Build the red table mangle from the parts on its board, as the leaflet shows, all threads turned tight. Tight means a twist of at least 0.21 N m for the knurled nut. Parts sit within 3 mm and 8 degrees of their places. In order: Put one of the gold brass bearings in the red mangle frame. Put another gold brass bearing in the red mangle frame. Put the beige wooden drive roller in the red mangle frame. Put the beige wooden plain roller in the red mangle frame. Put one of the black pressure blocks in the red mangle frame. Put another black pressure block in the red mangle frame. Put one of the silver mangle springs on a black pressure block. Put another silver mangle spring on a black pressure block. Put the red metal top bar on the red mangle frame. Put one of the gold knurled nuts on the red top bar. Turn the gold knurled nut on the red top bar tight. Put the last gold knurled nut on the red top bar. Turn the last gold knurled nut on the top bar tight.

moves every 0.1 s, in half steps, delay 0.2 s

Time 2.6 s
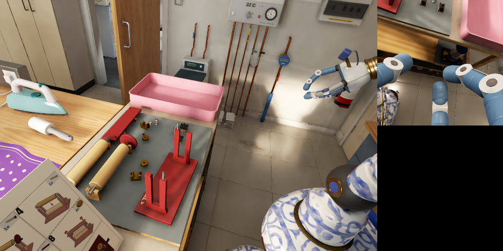C537 R603574405432566533547505588028t500459646i511506646m489506646e617522308

R498500505
R494502519499500496500
R488508541495502491500
R476514567493504488500
R457518591494504483500
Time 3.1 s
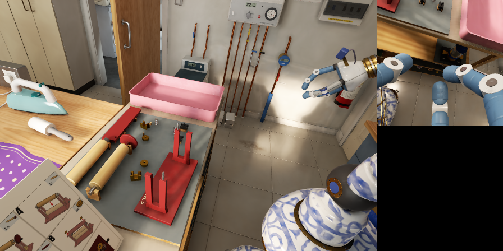C537 R602574407433567532547505588028t500459646i511506646m489506646e617522310

R434524610495504481500
R408532624499504479500
R376540630502502482500
R338548627505500485500
R305558613509500490500
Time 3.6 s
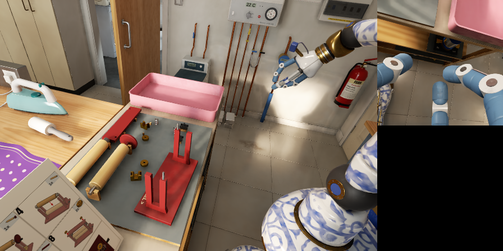C537 R585581435446579530550502587028t500459646i511506646m489506646e613518333

R277566590511498496500
R261572557511496502500
R256576527510496509500
R266576498507496512500
R290572476506496515500
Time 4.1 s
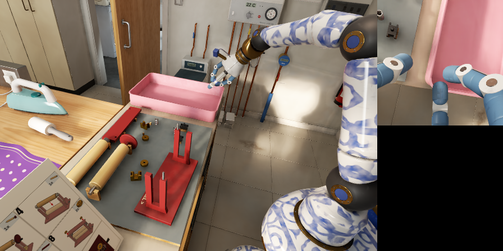C537 R528599459450580532547494588028t500459646i511506646m489506646e594525365

R320564463504496516500
R357552460501498515500
R397538464500498513500e461534515
R437522474500498511500
R474508488
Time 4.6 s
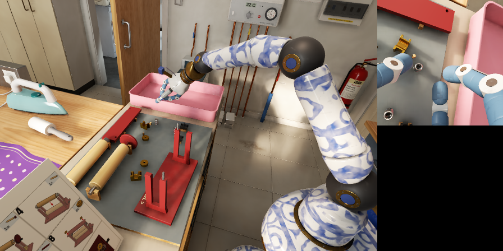C537 R480616452441574531545498589028t500459646i511506646m489506646e569540375

hold
hold
hold
hold
R500506500e500508500
R500520500e499522498
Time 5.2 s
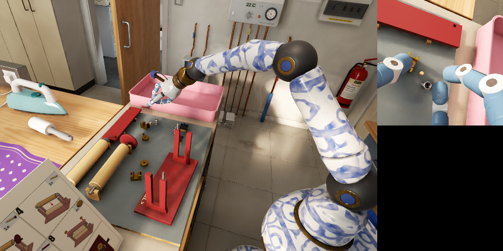C537 R474618449438572531545500589028t500459646i511506646m489506646e567543376

R500538500e500536500
R500548500e499544503
R501552502e499546503
R500546500e501544502
R500542500e500542500
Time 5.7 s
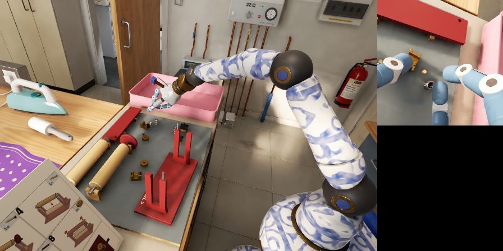C537 R474626449438572531545500589028t500459646i511506646m489506646e567550377

R502540499e500540500
R500534500e501538497
R500520500e500530496
Re500514496
hold
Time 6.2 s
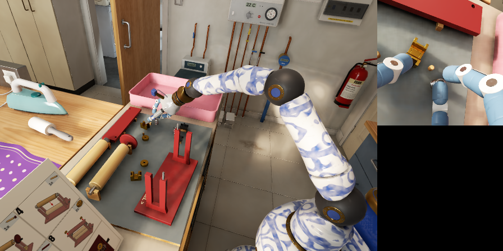C537 R474637449438572531545500589028t500459646i511506646m489506646e567561377

hold
hold
hold
R501498487500502500500
R501494474499504498500
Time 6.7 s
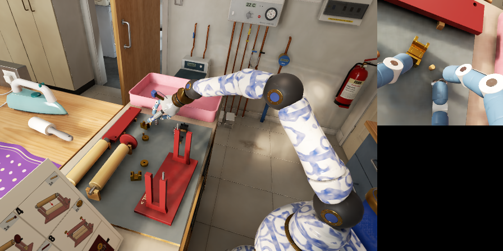C537 R474638449438572531545500589028t500459646i511506646m489506646e567563376

R501492470499506498500
R502494476500506500500
R501496485
hold
hold
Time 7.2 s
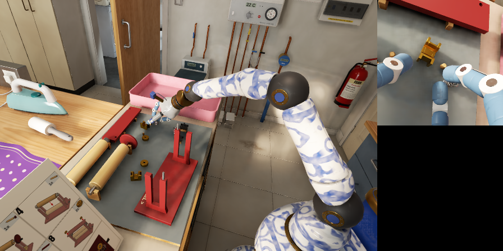C537 R475637443439572533548500588028t500459646i511506646m489506646e567560371

hold
R491518505
R481536513502498499500
R477544517
R475542514
R478534508
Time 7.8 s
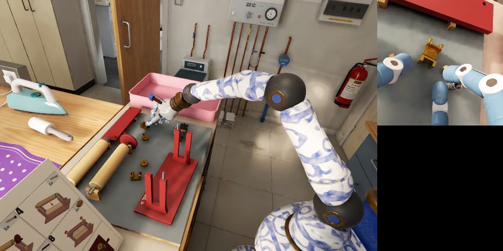C537 R473641445439572533548500588028t500459646i511506646m489506646e565562372

R482526504
R493514503
hold
Rm500500501
Rm499500502
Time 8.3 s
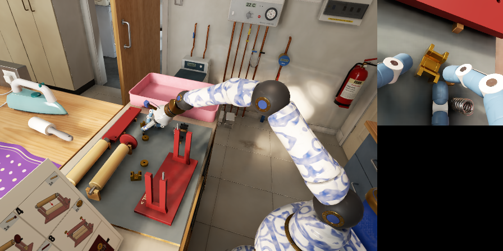C537 R468649447439572533547499588028t500459646i511506646m490506646e560568376

Rt500502500i498499500m501499501
Rt500505500i496498500m504498500
Ri496498500m505497500
Rt500505500i496498500m505497500
Rt500505500i496497500
Rt500505500i496498500
Rt500505500i496498499
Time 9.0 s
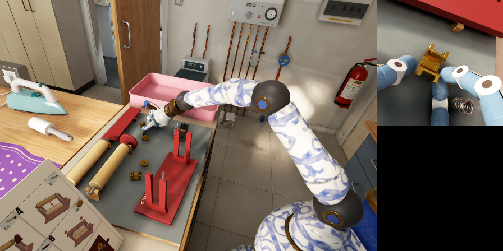C537 R468649447439572533547499588019t500464646i508504647m494503647e560568376

Rt500503499i494497496m507497496
Rt500510497i485492490m516491490
Rt500517493i477488482m524487481
R499496498t500519492i475487480m526486479
R499476498t500519493i475487481m526486480
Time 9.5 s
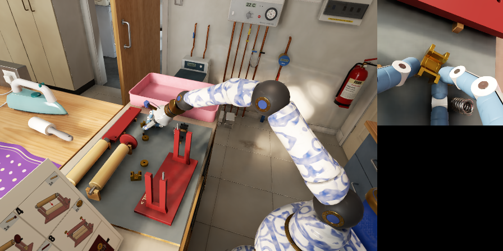C537 R468649447439572533547499588014t500468646i506502647m495502647e560568376

R502454493
R508438471500498500500
R513430448
R517428432500496500500
R520434422
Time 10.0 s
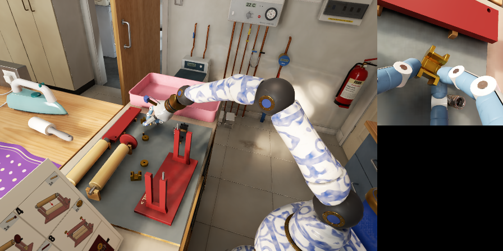C537 R468641444439572533547499588012t500469646i506501646m496501647e562564372

R519436420497496499500
R519436418497496499500
R520438418500496500500
R522440415500496500500
R521444413499496498500
